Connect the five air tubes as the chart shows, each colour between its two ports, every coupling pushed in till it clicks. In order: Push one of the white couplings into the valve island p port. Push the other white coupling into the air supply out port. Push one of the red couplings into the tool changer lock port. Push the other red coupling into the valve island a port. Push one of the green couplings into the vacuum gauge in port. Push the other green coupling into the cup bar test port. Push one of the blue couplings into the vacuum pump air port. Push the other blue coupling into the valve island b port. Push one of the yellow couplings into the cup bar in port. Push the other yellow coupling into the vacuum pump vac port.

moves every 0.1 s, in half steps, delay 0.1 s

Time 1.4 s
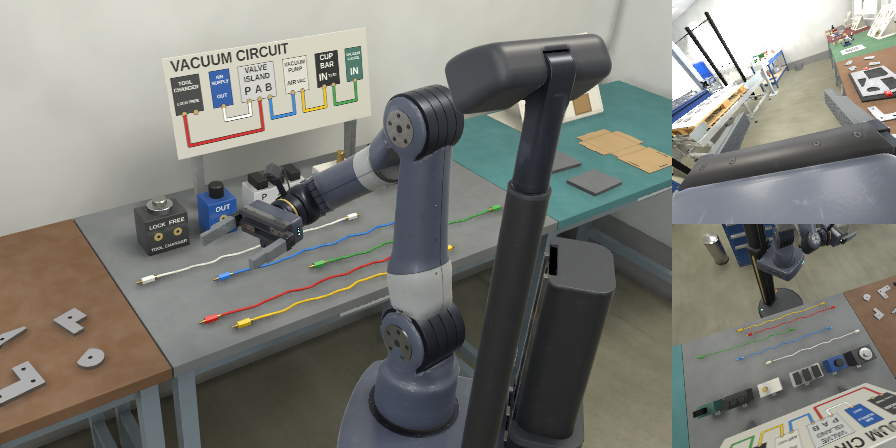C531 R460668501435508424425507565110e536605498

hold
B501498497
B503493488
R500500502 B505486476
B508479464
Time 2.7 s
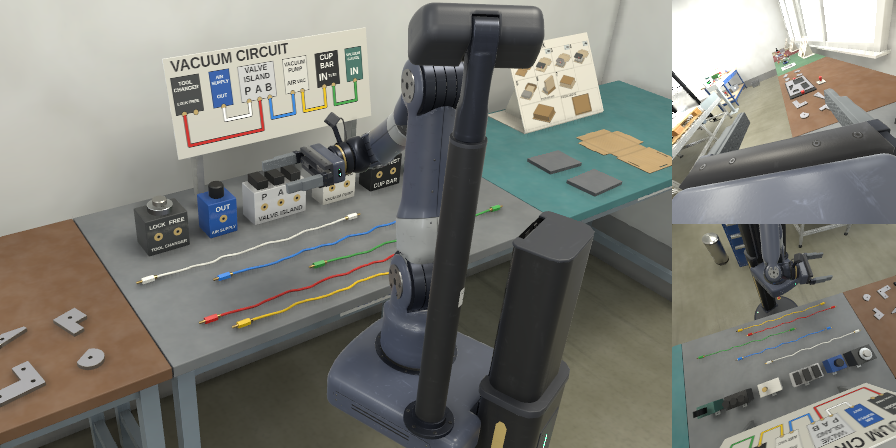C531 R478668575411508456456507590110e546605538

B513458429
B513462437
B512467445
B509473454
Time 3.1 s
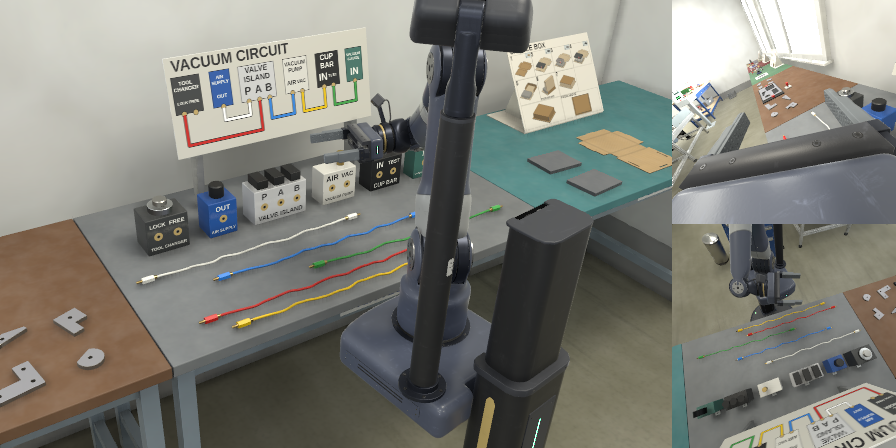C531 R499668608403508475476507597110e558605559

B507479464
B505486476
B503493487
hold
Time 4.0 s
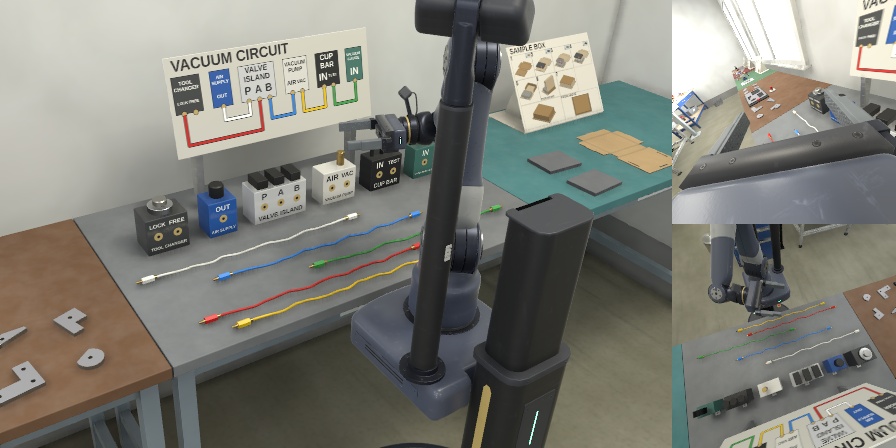C531 R511668622401508485486507599110e566605569

R500512508496498490460
R503526516491496482460
R503540522487492473460
R503548526487490465460
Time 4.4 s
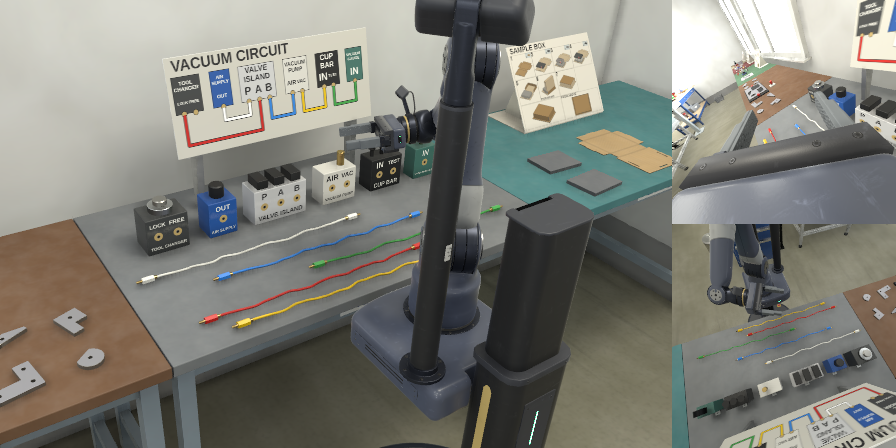C531 R511671624403514483484512598080e566605571

R503552528488490458463
R505556530490490456500
R505558532494488454500
R507556532498486454500
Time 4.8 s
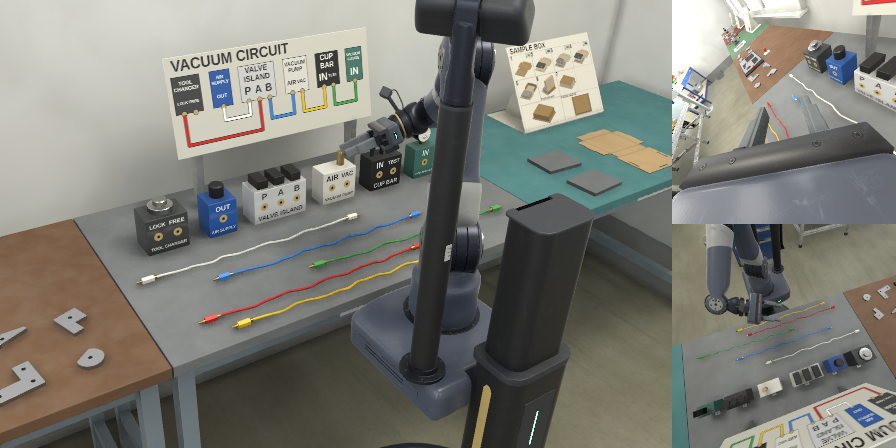C531 R512683630413540473482526595044e565606579

R509556532502486454500
R509556532506486454500
R509554532508484454500
R511554534512482453500
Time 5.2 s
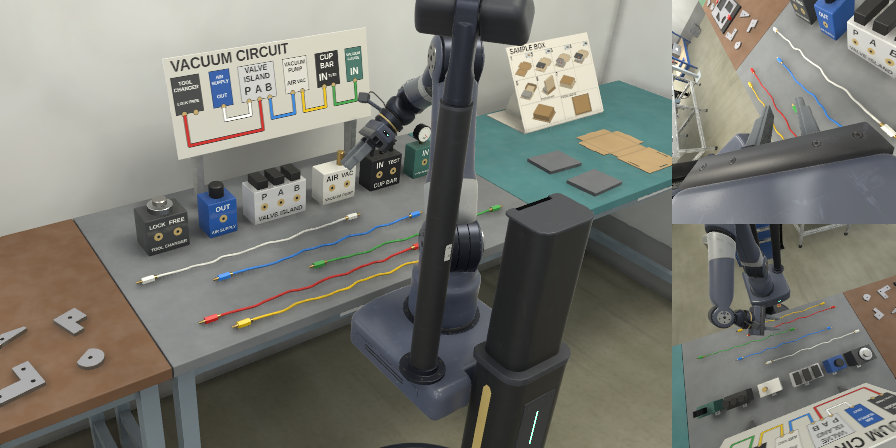C531 R513695637435567465482531593034e562609587

R511552534516482455500
R511552536520480457500
R512552538522478459500
R514552539526478459500
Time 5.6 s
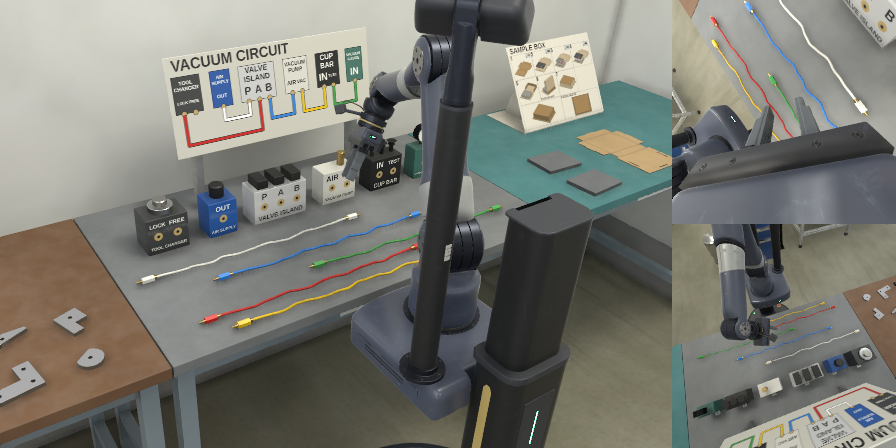C531 R516707645467588466479528594034e555612594

R514552541528476459500
R512552546530474461500
R510552552533472465500
R510552560535472467500
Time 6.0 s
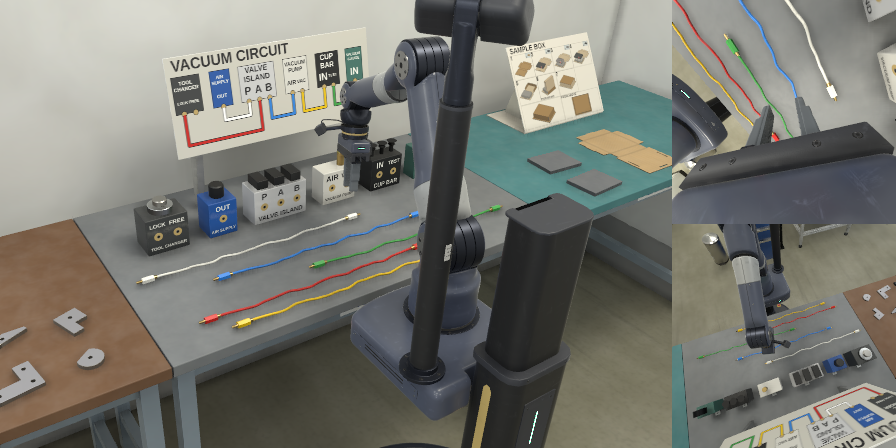C531 R518719655501599483468516593034e547616599

R511552564535472469500
R508546560529476475500
R506540554523480483500
R504526540516486489500
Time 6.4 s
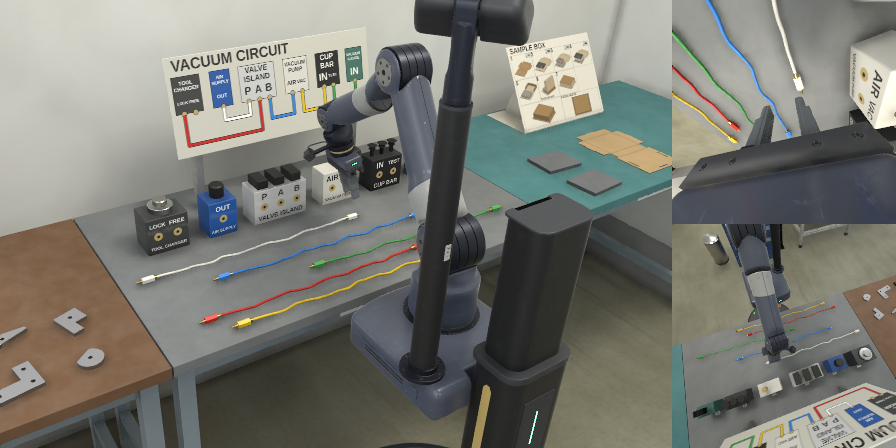C531 R520730668525596510451504587034e539621604

R503514524508492494500
R502506510
R504502502502500500500
R504500500
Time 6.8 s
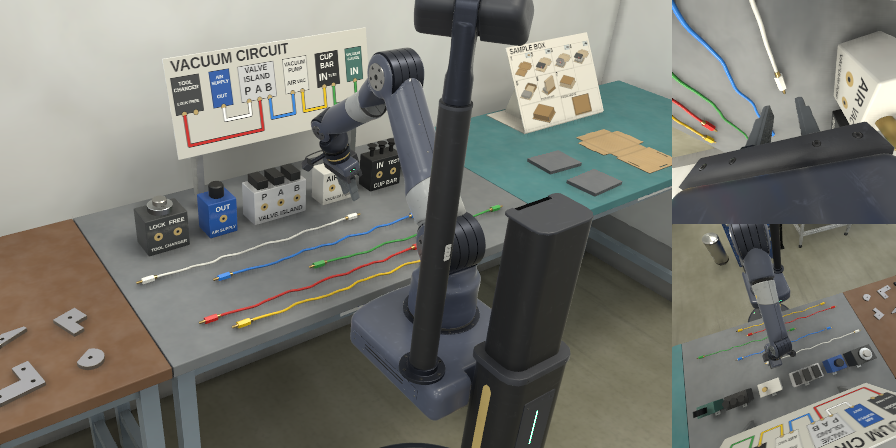C531 R520735675529594519445501583034e536625607

hold
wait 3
R504498498
hold
hold
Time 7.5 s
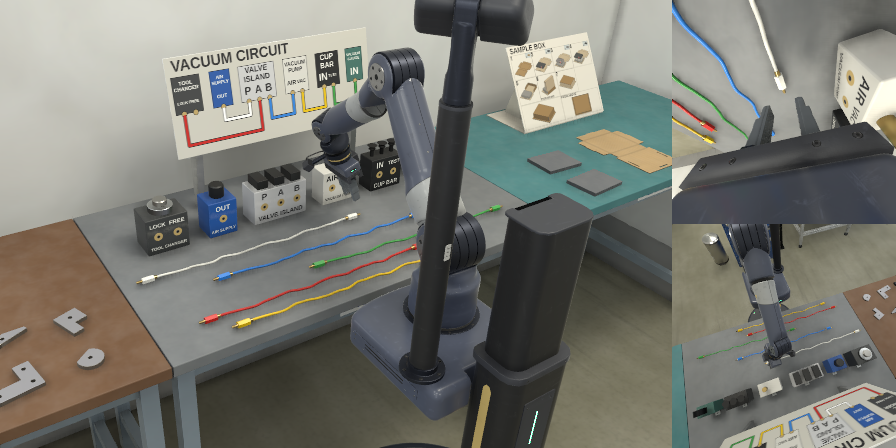C531 R520735675529594519445500584034e536625607

hold
R502508498
R502518498
R502536500
R504548500
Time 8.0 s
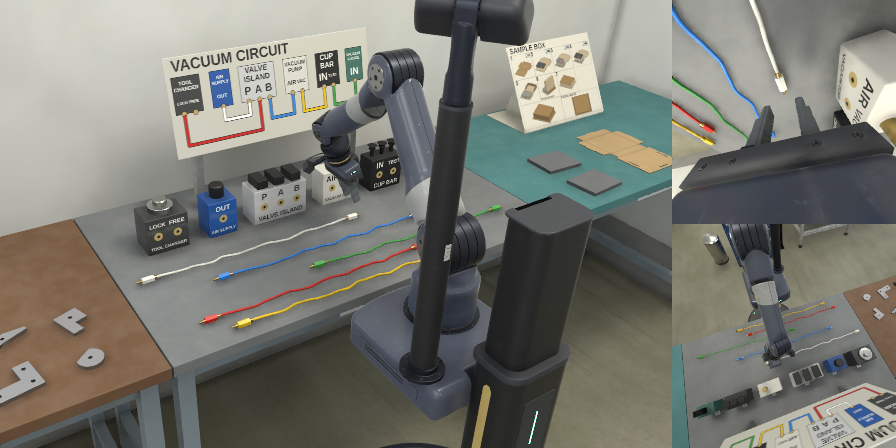C531 R520737674529594519445500584034e536625608

R504554500
R504552500
R502540498
R502524498
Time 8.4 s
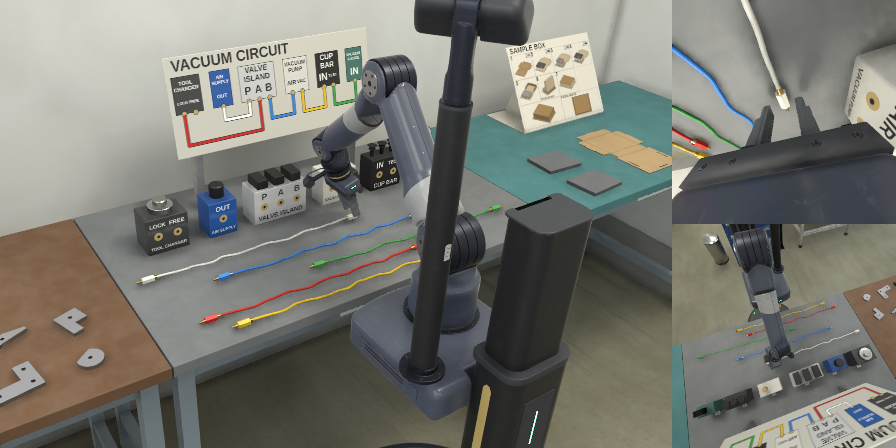C531 R521748675529594519445500584034e533631613

R502510498
hold
hold
R500498500500498500466
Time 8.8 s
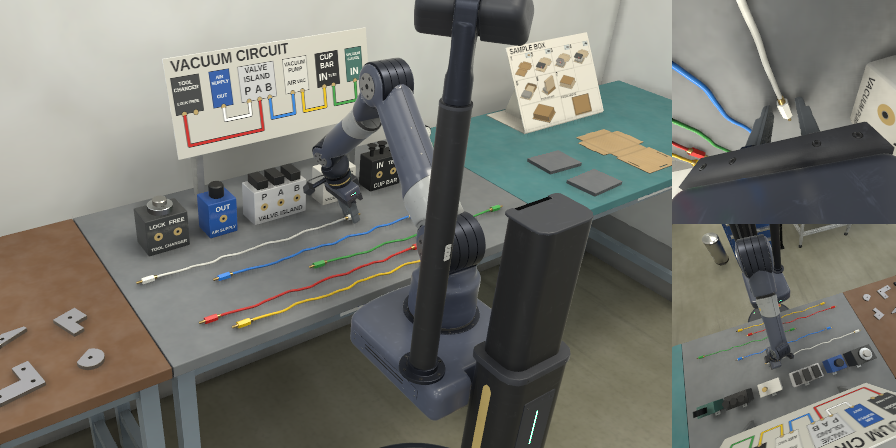C531 R521752674529594519445500583034e532632615

hold
hold
hold
hold
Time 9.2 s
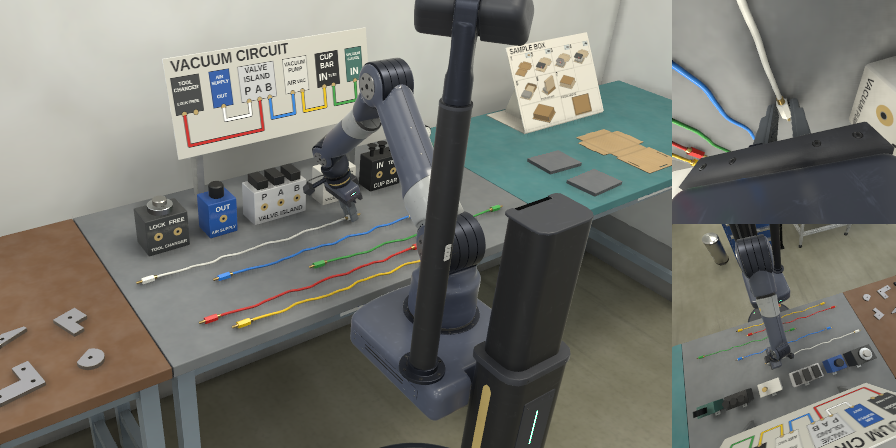C531 R521752675529594519444500583016e532632615

hold
R502496498
R502482498
R500464498
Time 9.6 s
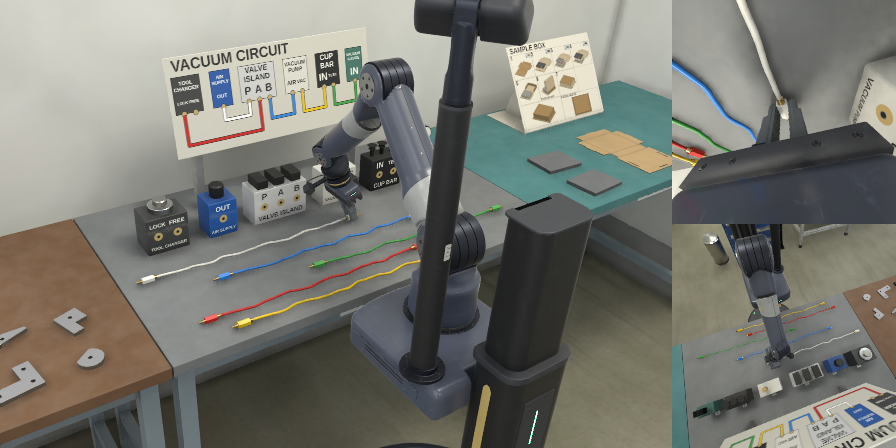C531 R521751674529594519444500583015e532632614

R494438496500490500500
R488418494500482500500
R490430492500484500500
R492454494500490500500
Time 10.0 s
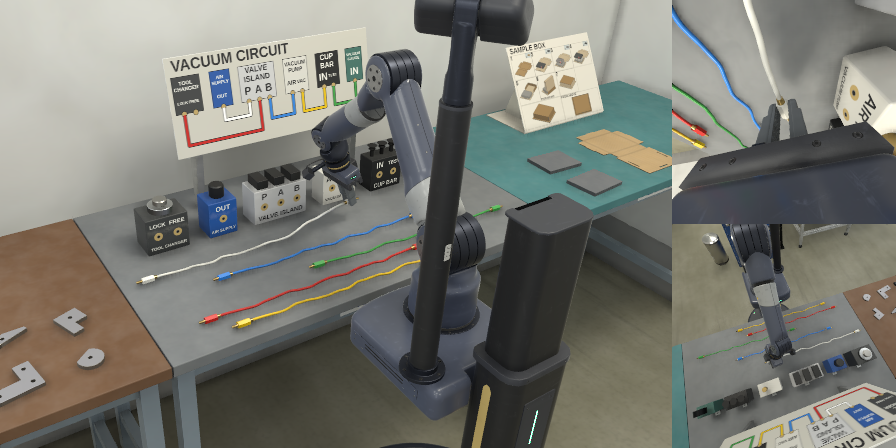C531 R519737674527594522437500578015e535626608

R496480498500494500500
hold
hold
R502498498
hold
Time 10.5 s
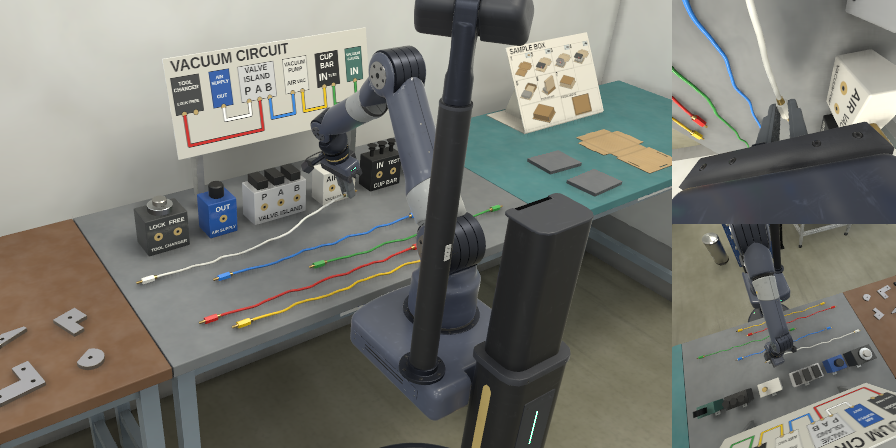C531 R518733674526594523434500575015e537623605

R496498496500496500500
R488500492500488500500
R471498483500474500500
R457496476500460500500
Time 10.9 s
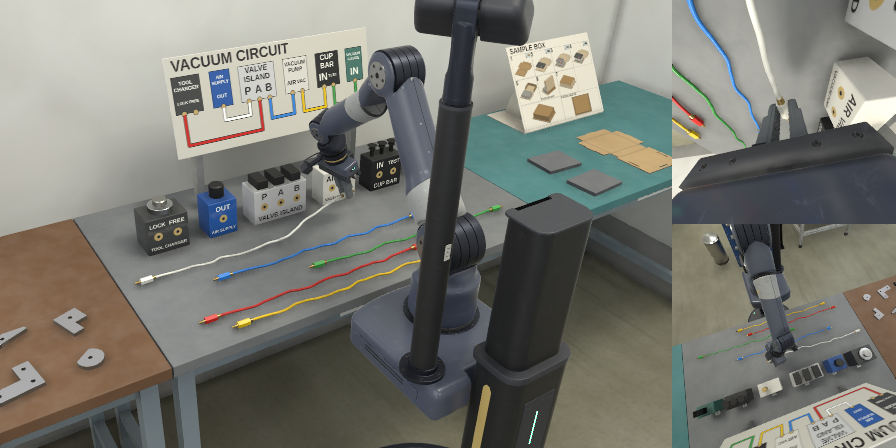C531 R516733672525594525429500571015e536622604

R447496470500450502500
R443496466500446502500
R441496466500444500500
R437494465500442500500
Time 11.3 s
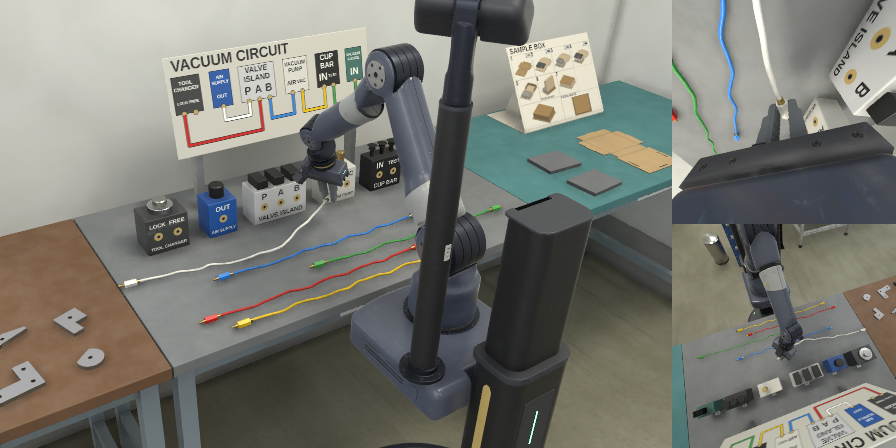C531 R503733666514594532408500539015e534620598

R439496464498442500500
R437496465498442502500
R437498465500444502500
R437502465500444500500
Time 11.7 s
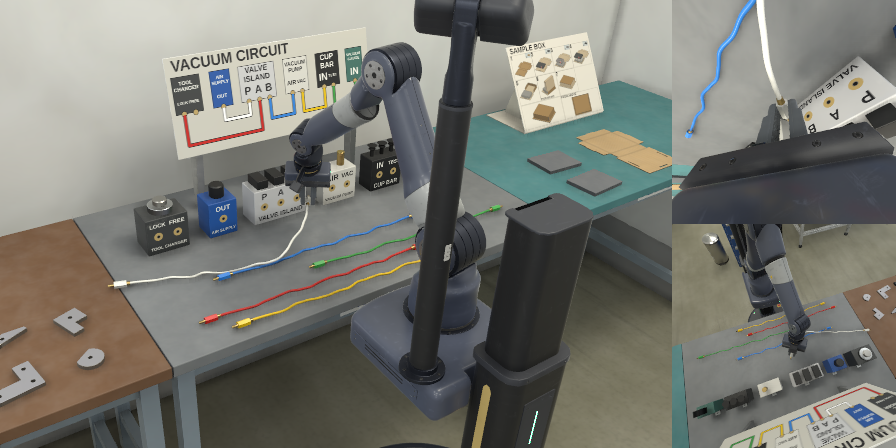C531 R489732658498594535400500495015e533618593

R435510471500446500500
R435518479500450502500
R439524486498458502500
R452528494498470500500
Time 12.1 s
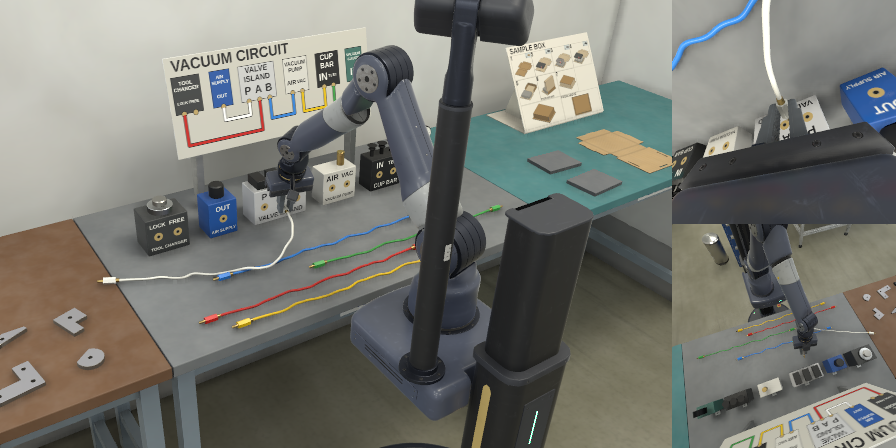C531 R474735652485594532410500457015e528619592

R466524497500480500500
R480516499500488500500
R492506500500494502500
R498502500
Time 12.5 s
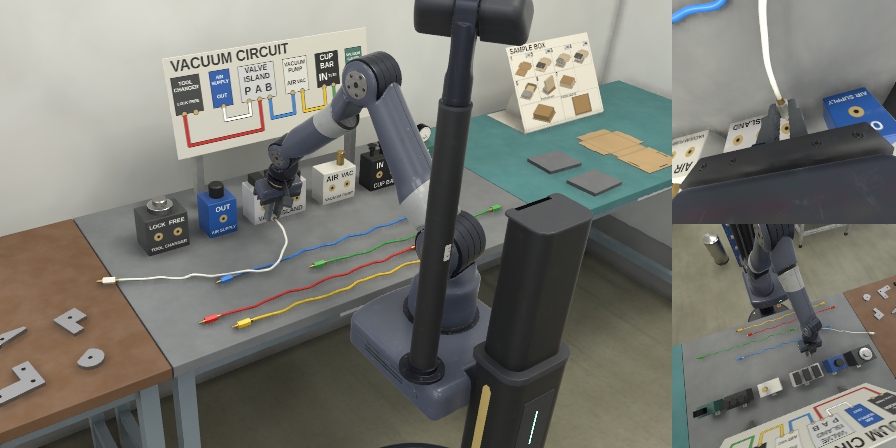C531 R467740652481594529416500445015e523624595

hold
hold
hold
R502500508
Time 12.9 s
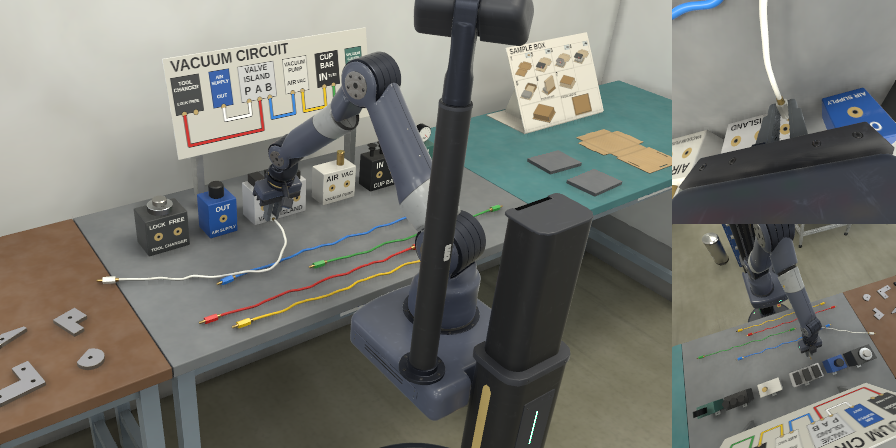C531 R467740652481594529416500445015e523624595

R503502516
R501504526
R499504532
R495502528
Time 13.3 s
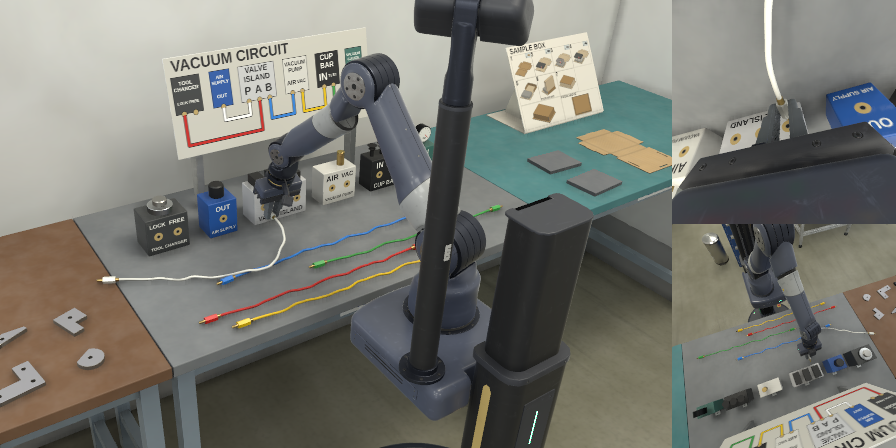C531 R467741656481594529416500445015e523625597

R493498520
R491498516
R491498516
R489498518
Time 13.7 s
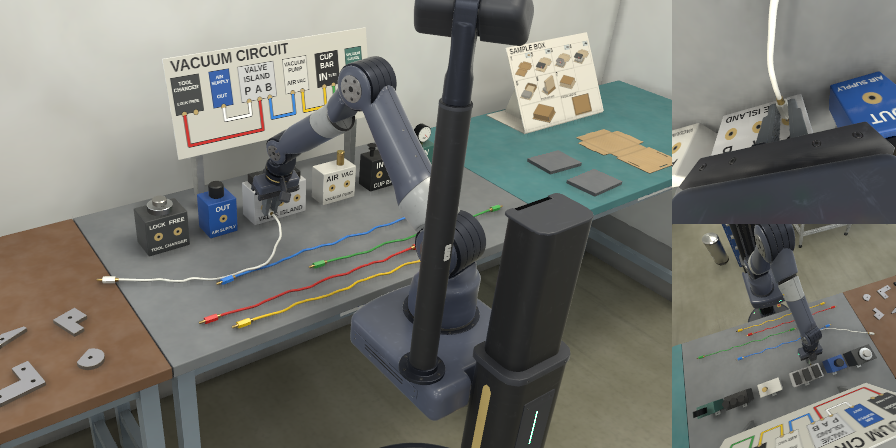C531 R465741661481594529416500445015e521628600

R489498518
R489498518
R489498518
R491498514
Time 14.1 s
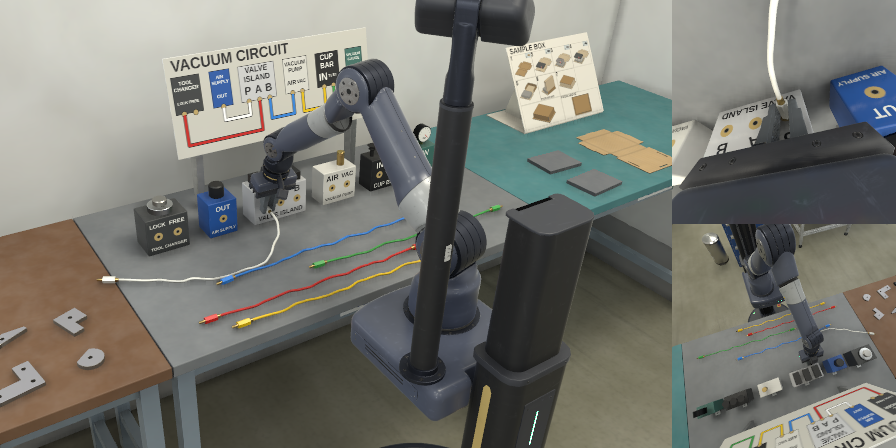C531 R464741663482594528416500445015e520630602

hold
hold
R494498508
R500498502504500502514
R500498500504500502512
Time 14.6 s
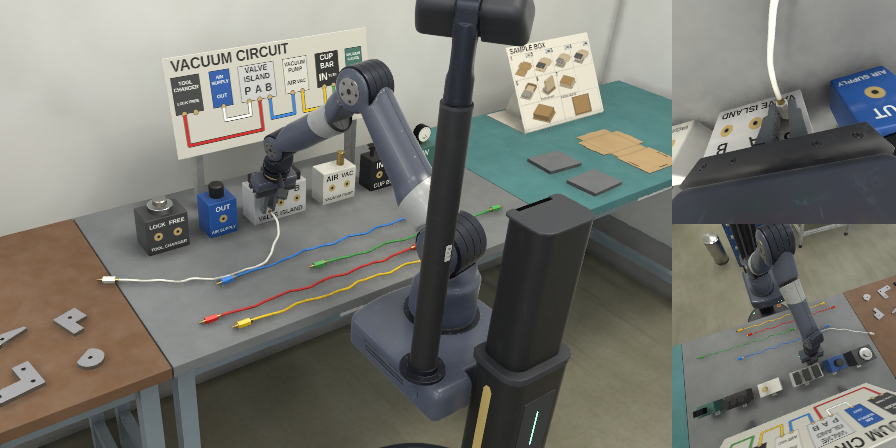C531 R464741663482594528416500445015e520630602

hold
hold
hold
R506490494
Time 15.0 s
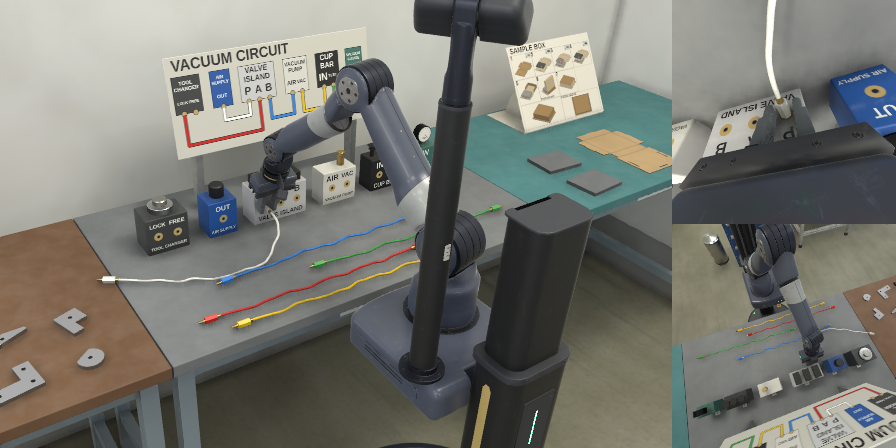C531 R463741663481594529416500445027e520629601

R508478488
R509456474500496500500
R502442458500492500507
R472450439500484500500
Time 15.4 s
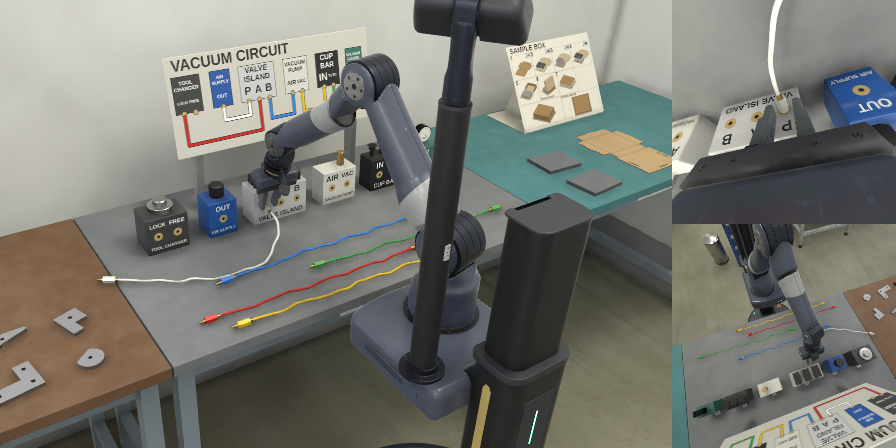C531 R464734659481594529418500443027e523626598

R435468425498474500500
R409486418498468500500
R401496422500466502500
R397502420500464502500
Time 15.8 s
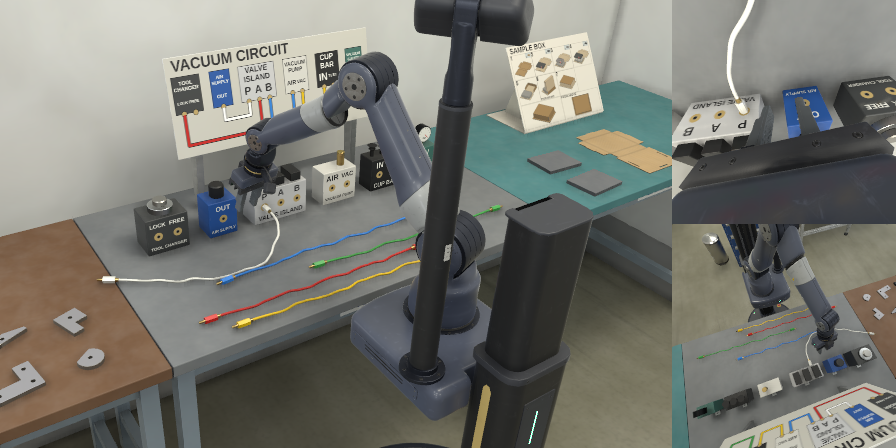C531 R449729643475594524430500428034e521622590

R395502418500462502500
R397502420500464502500
R397502420500464500500
R397502420500464502500
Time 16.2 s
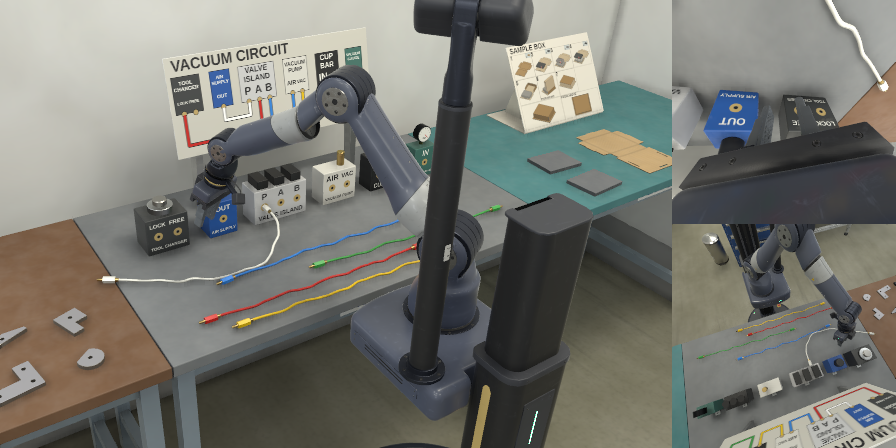C531 R425730625469594517453500412034e510628585

R399502420500464502500
R397502420498464502500
R399504424498466502500
R401512430500466502500
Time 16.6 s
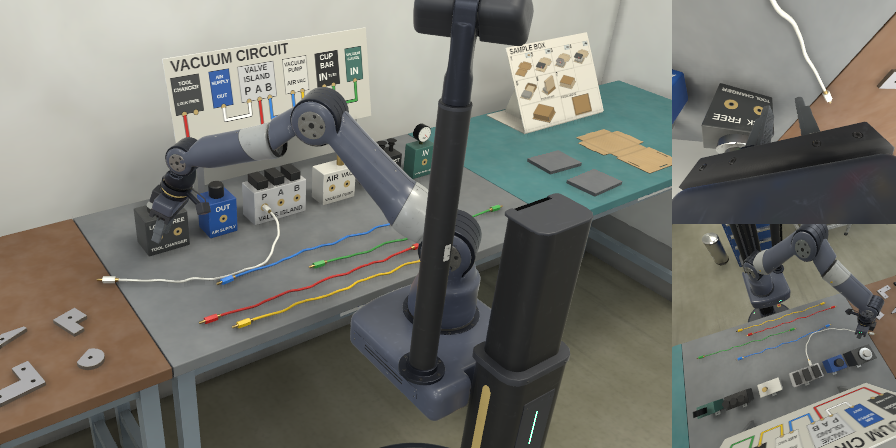C531 R402731607466594508478500402034e498638580

R407522438500470502500
R420528453500478502500
R437528469500484502500
R455522480500490502500
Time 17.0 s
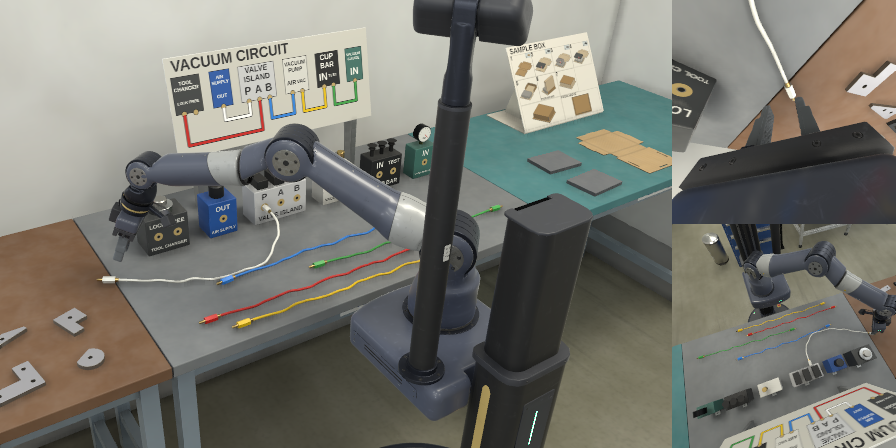C531 R383736595465594501498500400034e485656576

R476514489500496502500
R490506496500498502500
R498502498
hold
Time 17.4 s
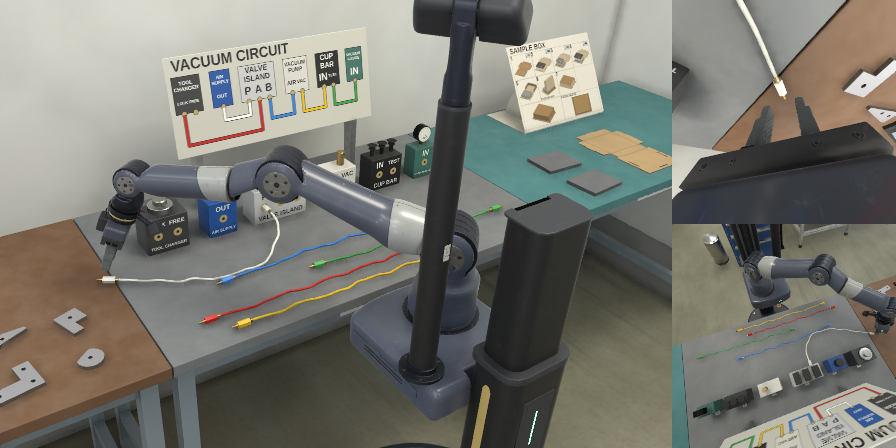C531 R378740593465593500502500400034e481668576

hold
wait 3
R504496502
hold
hold
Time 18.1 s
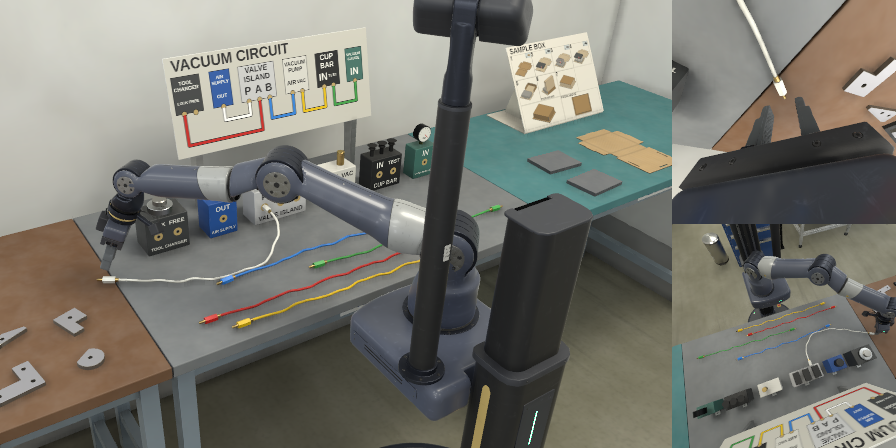C531 R378739593464593500502500400034e481668576

hold
R502504500
R502512500
R502524500500498500500
R504534502500496500500
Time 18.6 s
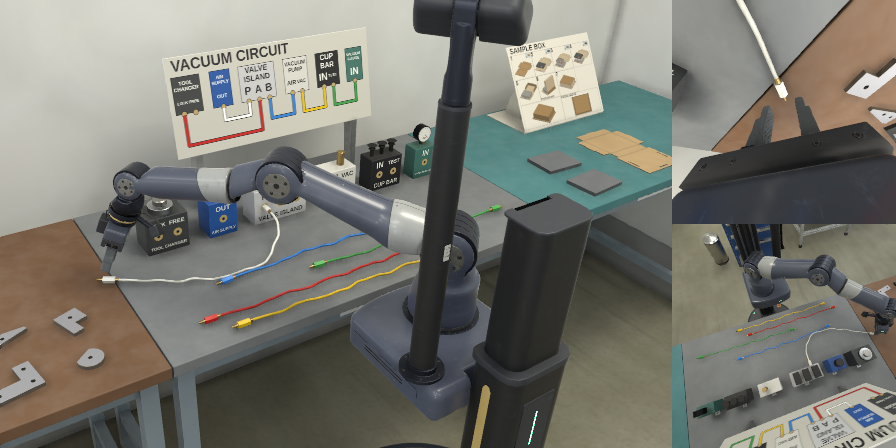C531 R378742593464593500502500400034e480669576

R504540502
R502538502500498502500
R502528500
R504516500500498500500
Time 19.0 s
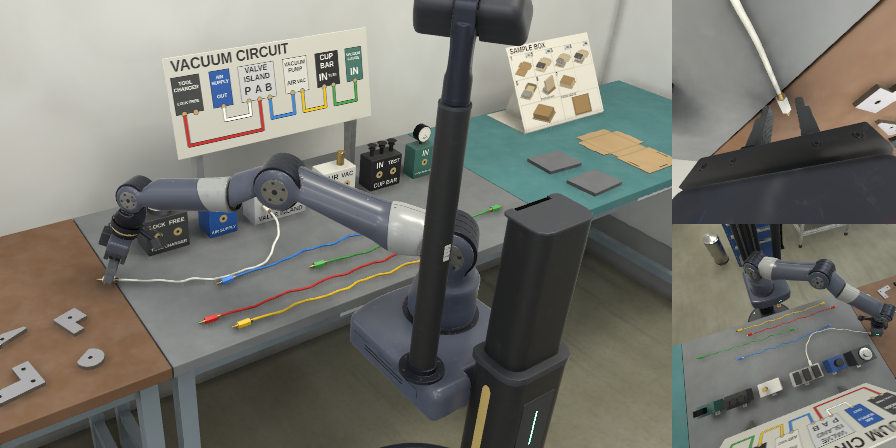C531 R378751594464593499504500400034e479673576

hold
R502500500
R502498500500500500466
hold
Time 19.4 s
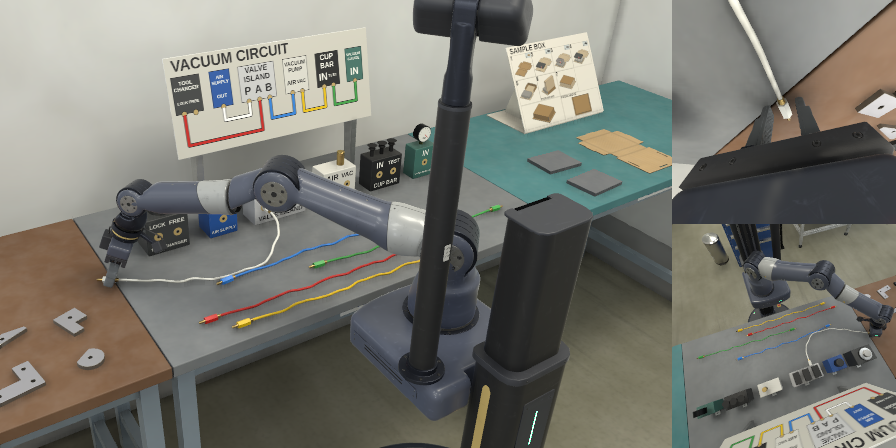C531 R378752594464593498505500400034e479674577

hold
hold
hold
hold
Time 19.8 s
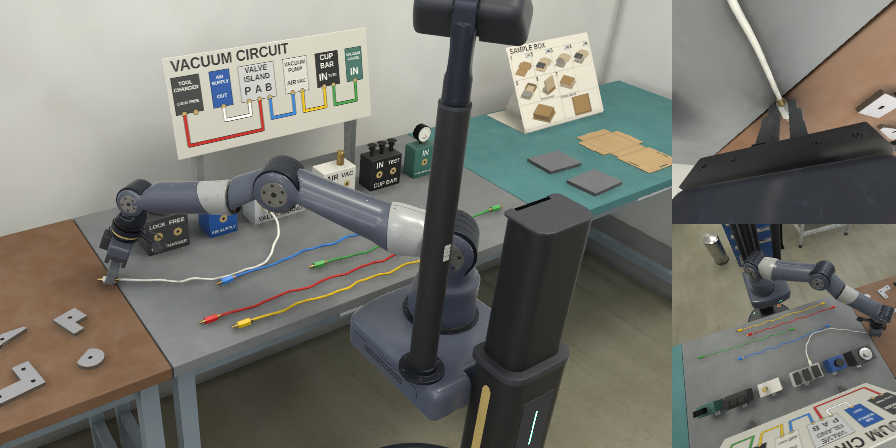C531 R378752594464593498505500400015e479674577

R502494500
R502482500
R504464500500502500500
R510434504500506500500
R516414507500512500500
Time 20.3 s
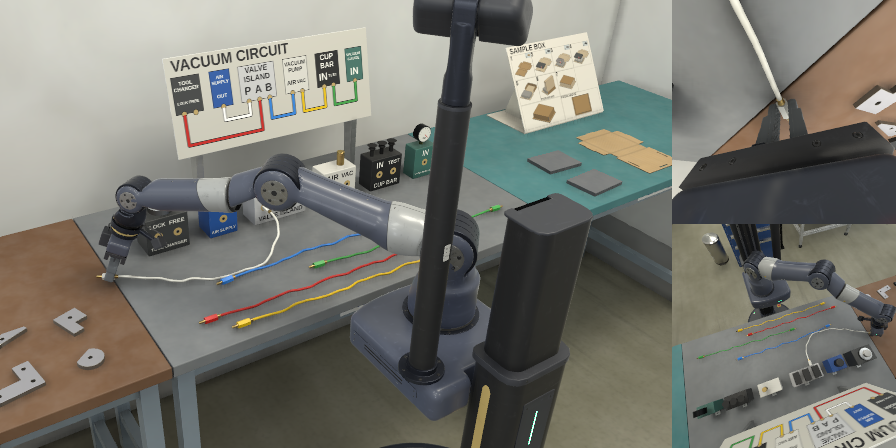C531 R378749594464593498504500400015e479673577

R516428509500512500500
R512452506500508500500
R506474502
R504490500
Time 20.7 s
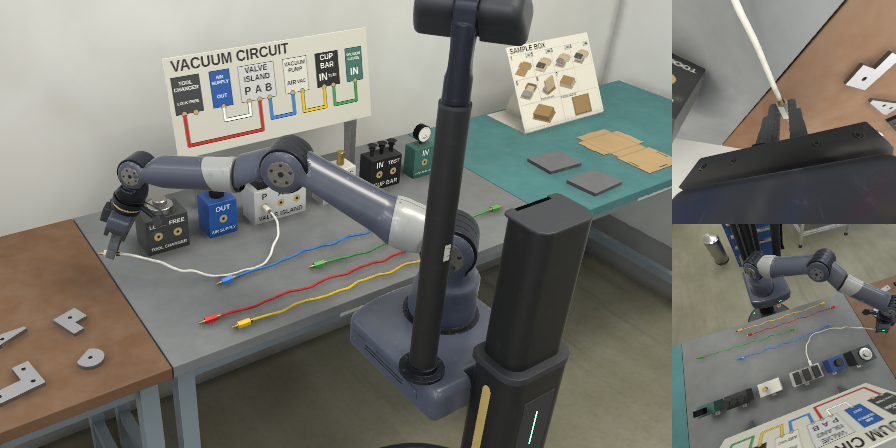C531 R380734595464593501497500400015e483662576

hold
hold
R512498506500504500500
R525498513500510500500
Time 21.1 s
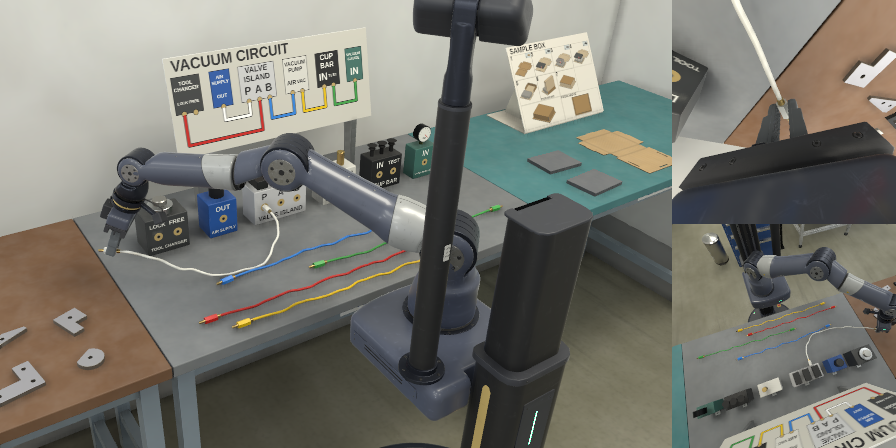C531 R380733595464593501496500400015e483662576

R549496526500520500500
R576494539500530500500
R598492552500540500500
R611494560500546500500
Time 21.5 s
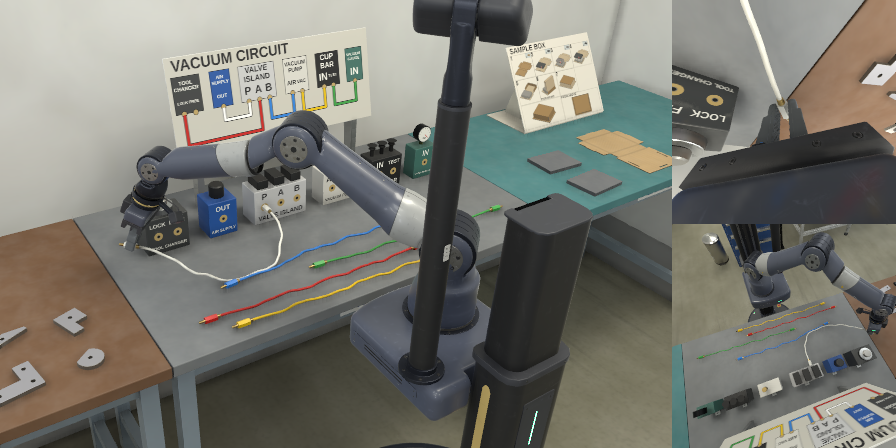C531 R393733603465593508478500402015e489649577

R615496559500548500500
R617496561500550498500
R615496561500548498500
R609498560500546498500
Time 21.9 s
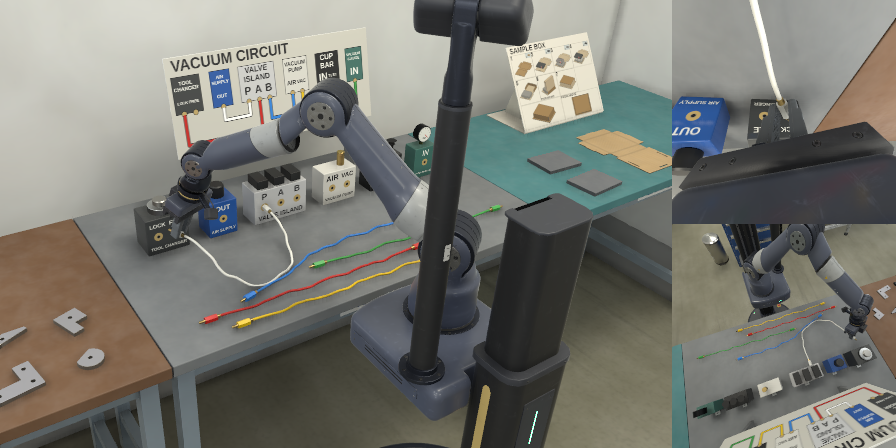C531 R418732616469593520444499417015e503633579

R596508558500542498500
R580518557502536498500
R558526552502528498500
R540528544500522500500
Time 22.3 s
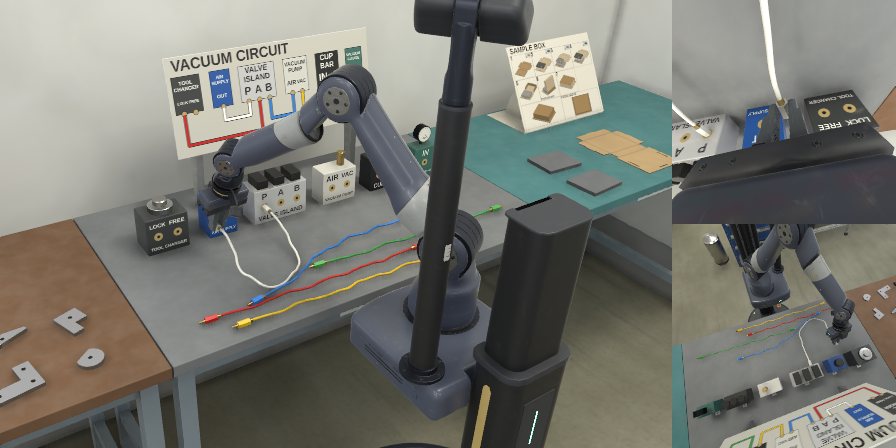C531 R437734629477593528422500437015e511627583

R525526531500514500500
R515516521500508500500
R508508510
hold
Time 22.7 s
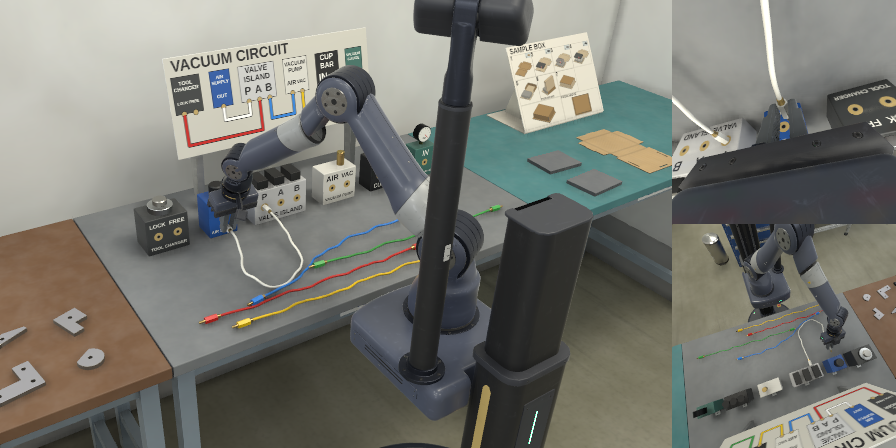C531 R441739635480593530416500445015e511629587

hold
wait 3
R502500508
R505502518
R505504526
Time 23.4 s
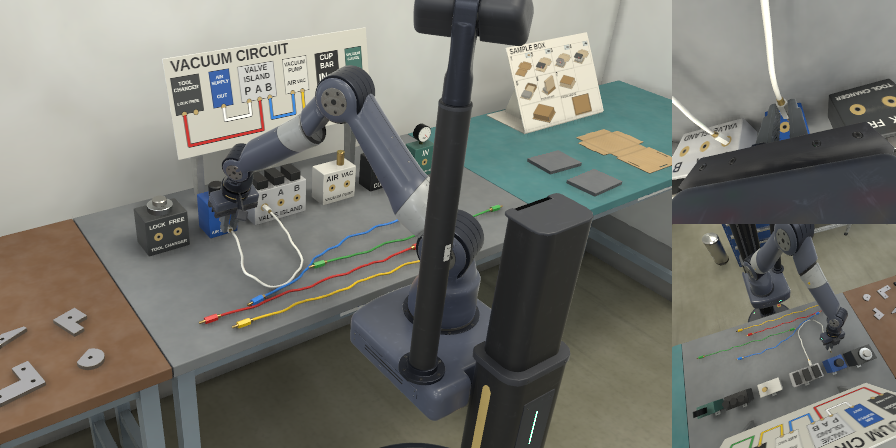C531 R441740636480593530417500445015e510629587

R503504528
R499504526
R493500522
R491498518
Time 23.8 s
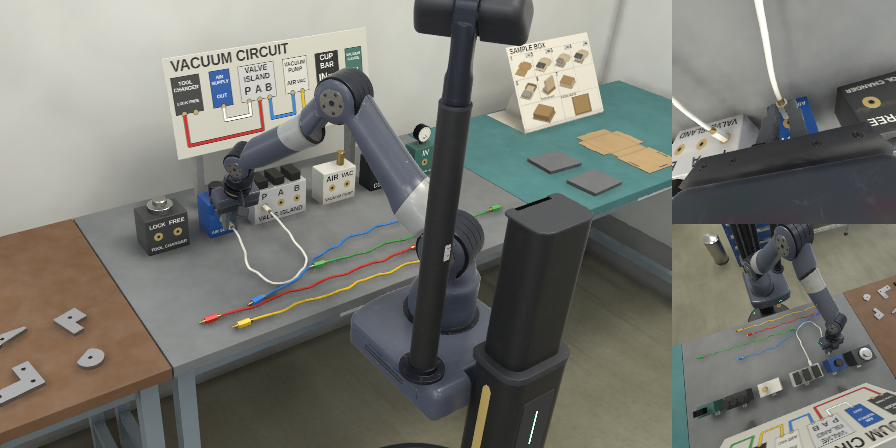C531 R441741642480593530417500445015e510631591

R491498516
R491498518
R489498518
R489498518
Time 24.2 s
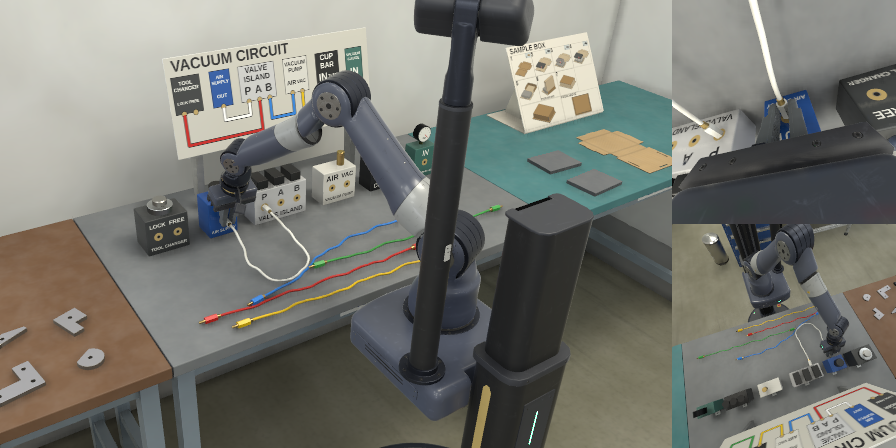C531 R440741645481594529417500445015e508634593

R489498518
hold
R491498516504500504500
hold
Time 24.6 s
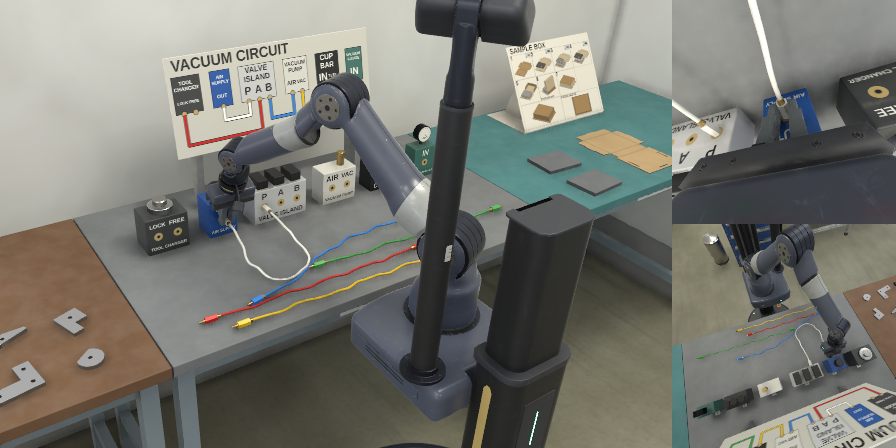C531 R439741646482594529416500445015e508635593

hold
R496498508
R500498502504500504514
R502498502502500502512
R502498502502500502500
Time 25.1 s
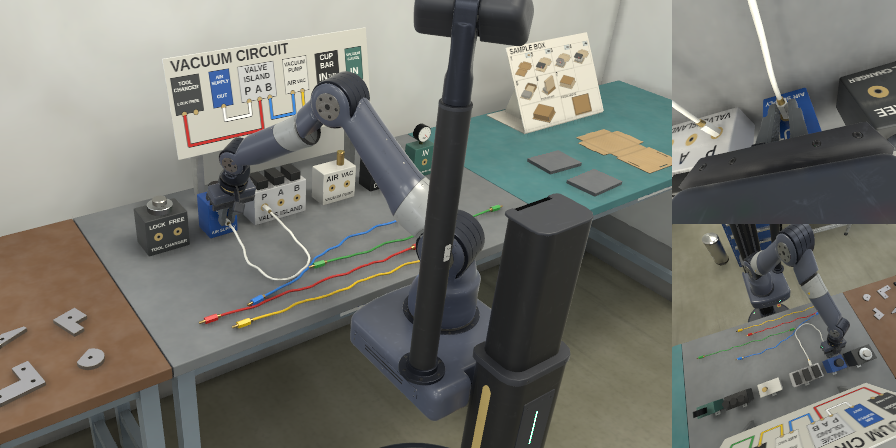C531 R439741646481594530416500445020e508634593

hold
R502496498
R504488494
R510478490
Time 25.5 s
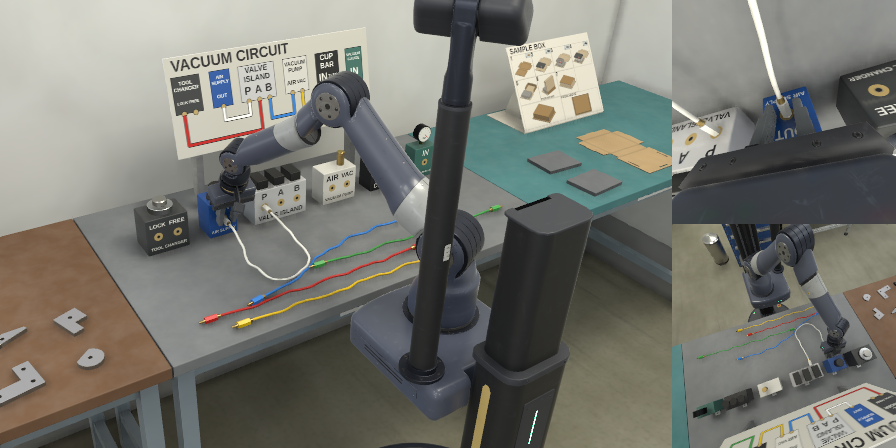C531 R439741646480593530416500445027e508634593

R515460475500498500500
R518448459500492500507
R515448435500476500500
R511464419500460500500
